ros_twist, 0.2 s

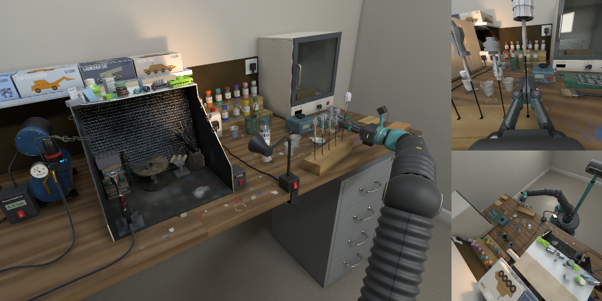R 61 -716 117, 84 -54 7, -55 -84 0, 0. Camera 232 297 520, 27 -84 -46, -96 -27 -8

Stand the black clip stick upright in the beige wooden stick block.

twist: {linear: {x: -0.001, y: 0.001, z: -0.025}, angular: {x: 0.00, y: 0.00, z: 0.00}}
gripper: {position: 0.000}
